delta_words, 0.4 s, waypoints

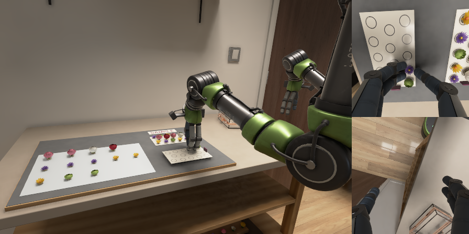R 557 214 953, 0 100 -1, -70 0 -71, 123, tips 0 -71 145, 12 70 146, -12 70 146. L 65 298 680, 0 100 0, -26 0 97, 13, tips 0 15 146, 12 -15 147, -12 -15 147. Base. Camera 337, 1 28 96, 100 -4 0

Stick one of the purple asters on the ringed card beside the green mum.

R right 0 open 1t500500500i500501500m500501500 L down 1 open 8t500504500i500495500m500495500 B500500500
